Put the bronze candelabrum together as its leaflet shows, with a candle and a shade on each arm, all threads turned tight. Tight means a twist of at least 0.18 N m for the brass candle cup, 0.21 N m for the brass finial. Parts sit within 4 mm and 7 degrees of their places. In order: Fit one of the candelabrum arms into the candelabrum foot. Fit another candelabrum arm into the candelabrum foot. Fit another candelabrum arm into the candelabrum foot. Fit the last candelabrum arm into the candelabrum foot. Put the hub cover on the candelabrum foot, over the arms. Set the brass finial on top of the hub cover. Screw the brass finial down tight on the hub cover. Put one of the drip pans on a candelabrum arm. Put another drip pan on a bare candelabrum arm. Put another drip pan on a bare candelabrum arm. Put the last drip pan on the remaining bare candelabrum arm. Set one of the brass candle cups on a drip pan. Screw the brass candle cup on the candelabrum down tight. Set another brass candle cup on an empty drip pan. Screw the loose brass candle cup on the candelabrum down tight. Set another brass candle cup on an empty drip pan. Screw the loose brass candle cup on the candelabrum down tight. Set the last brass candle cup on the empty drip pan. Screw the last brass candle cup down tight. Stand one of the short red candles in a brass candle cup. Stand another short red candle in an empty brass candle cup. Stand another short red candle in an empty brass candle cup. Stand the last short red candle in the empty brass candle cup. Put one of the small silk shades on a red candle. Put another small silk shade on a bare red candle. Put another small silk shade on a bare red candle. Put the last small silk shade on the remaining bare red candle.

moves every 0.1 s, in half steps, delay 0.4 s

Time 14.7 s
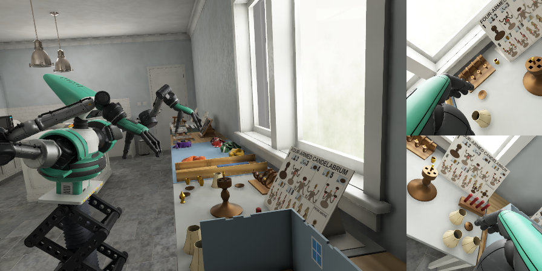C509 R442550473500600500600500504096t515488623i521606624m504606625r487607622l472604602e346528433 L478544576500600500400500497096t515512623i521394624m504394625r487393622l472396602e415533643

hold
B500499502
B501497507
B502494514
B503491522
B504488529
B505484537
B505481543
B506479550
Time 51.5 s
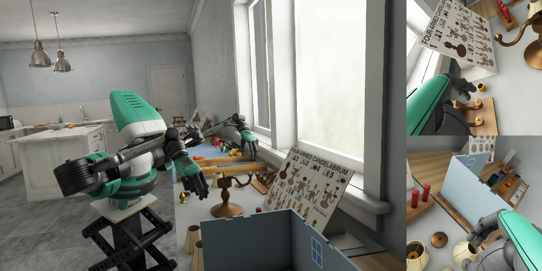C509 R487583457515599504549496413027t515526624i524568626m507568626r490540567l479539559e394557436 L556590592494600497455500589071t515494625i524404626m507411625r490460566l478461560e485572658

R425462430497474507500 L541528485501512502500t500497500i500504500m500505500
R426460431496474505500 L541526485498512501500t500496500i500505500m500505500
R424458432498474504500 L541528485498510501500t500496500m500505500
R423458431498474504500 L541528485499510503500t500496500i500505500m500504500
R423460431496474505500 L542526484501510502500t500496500i500505500m500505500
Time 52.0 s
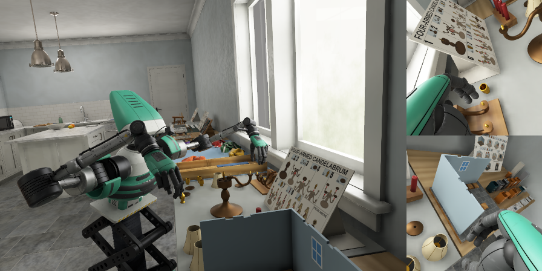C509 R467572439509599505568498427027t515526624i524568626m507568626r490540567l479539559e370562435 L567597588491600497464500593056t515489625i524417625m506419625r490460566l478461560e496579649

R425462430496474505500 L542528484501510502500t500496500i500505500m500504500
R426460431496474505500 L541528485498510501500t500496500i500505500m500505500
R424460432496474505500 L541526485498510501500t500496500i500505500m500504500
R426460434496474505500 L534522487501510502500t500495500i500505500m500505500
R427462433495474503500 L523516492501510502500t500495500i500504500
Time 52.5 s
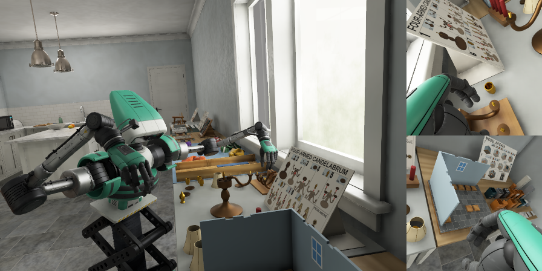C509 R447562421505600504583498444027t515526624i524568626m507568626r490540567l479539559e358566438 L578604584488599497473499596042t515483625i524426626m506426625r490460566l478461560e506583635

R433466439495476503500 L516514495500508500500t500495500
R444470451497480502500e509482499 L516522495t500495499i500503499m500502499
R460476464497486502500e509484499 L516530495t500491498i500505499m500504499r500500497l501499498
R474486479497492502500e504488502 L511532498t500499500i500499500m500499500r500500501l501500500
R488494489 L504528499i500498501m500498501r500500501
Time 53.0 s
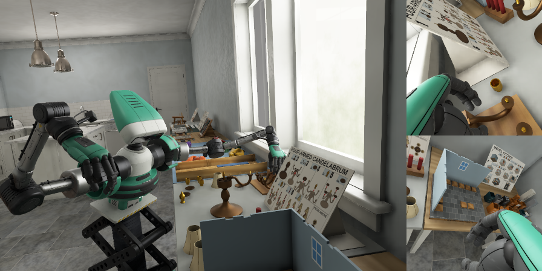C509 R429552403501600502593500465027t515526624i524568626m507568626r490540567l479539559e357565438 L585610582486599497482500598029t515476625i524432626m506432625r490460566l478461560e512582622

R495496496 Lm500498501
hold
R497500499500500500500
hold
hold
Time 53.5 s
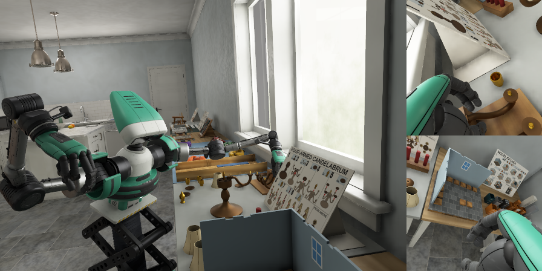C509 R423548397500600500596500471027t515526624i524568626m507568626r490540567l479539559e358563438 L588617581486599498482500598025t515473624i524433626m506432625r490460566l479461559e513584619

R501500502
L500502500
L496512498500502500500
L494522494
L494528494499502498500
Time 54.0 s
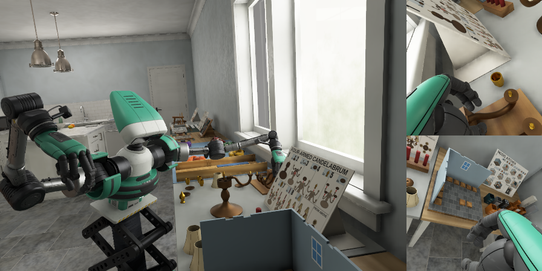C509 R422549397500600500596500471027t515526624i524568626m507568626r490540567l479539559e358563438 L588616581486599498482500598026t515473624i524433626m506433625r490460566l479461559e513584619

L498526497
L500522500
L500516500
L498510501
hold
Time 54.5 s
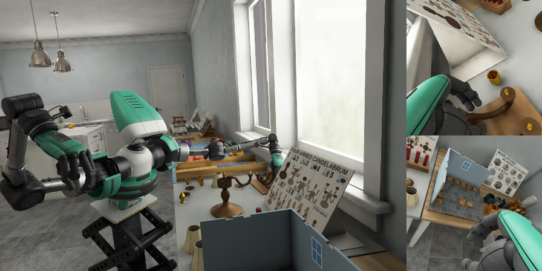C509 R422549397500600500596500471027t515526624i524568626m507568626r490540567l479539559e358563438 L587622580487599497484500599026t515473624i524433626m506433625r490460566l479461559e512587620

L500502500
Lt500497500i500504500m500503500
Lt500495500i500506500m500505500
Lt500495500i500506500m500506500
Lt500496500i500507500m500506500
Lt500496500i500507500m500506500
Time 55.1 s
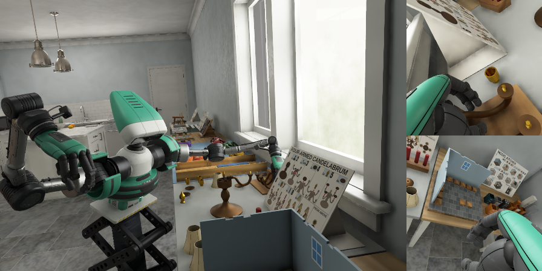C509 R422549397500600500596500471027t515526624i524568626m507568626r490540567l479539559e358563438 L587624579487599497484501599025t515473624i524433626m506433626r490460565l479461559e512588621

Lt499496500i500507500m500506500
Lt499496500m500506500
Lt500495500i500501499m500506500
Lt500497499i499505498m500501499
Lt501494498i499507498m500502498r500500498l500499498
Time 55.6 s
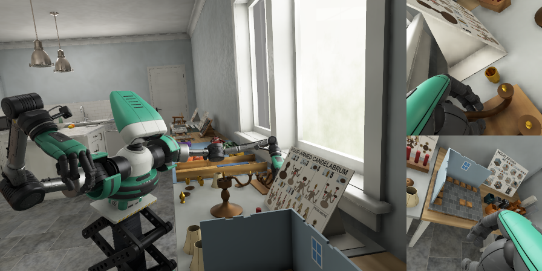C509 R422549397500600500596500471027t515526624i524568626m507568626r490540567l479539559e358563438 L587624579487599497484501599009t516466624i524443626m506442626r490460566l479461559e512588621

Lr500500497l500500497
hold
Lr500500497l500500498
hold
Lr500499498l500499498
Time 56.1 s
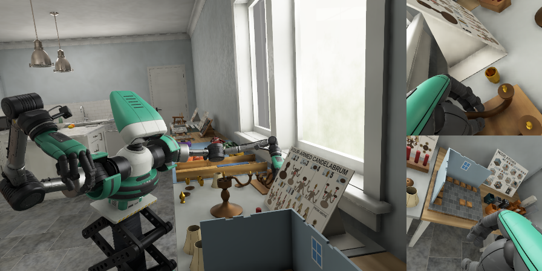C509 R422549397500600500596500471027t515526624i524568626m507568626r490540567l479539559e358563438 L587624579487599497484501599005t515465625i525445626m507445625r490460565l479461558e512588620

Lt501493498r500499498
Lt501490497i497508497m499504498r500499498l500499498
L498498501t501489497r500499497l500499498
L498494501499500503500l500499498
L501490502t501489496r499499498l500499498
L500484500501500504500t502491497m500503498r499499498
L500480500499500506500t501490497
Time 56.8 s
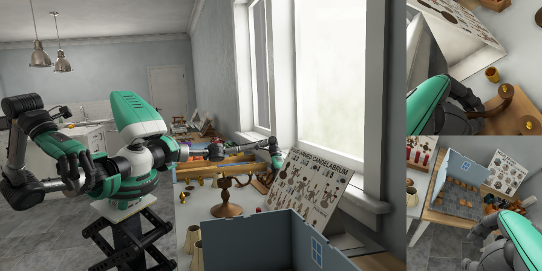C509 R422549397500600500596500471027t515526624i524568626m507568626r490540567l479539559e358563438 L587624579487599497484501599004t515464624i524445626m506446625r490459559l478459553e512588620

L500476500499500506500m500504498r500499499l500500499
L500474500m500506497
L500470500499500503500i500504499m500509496
L500472500i501500500m500510495
L500472500t498495499i500501500m500508497
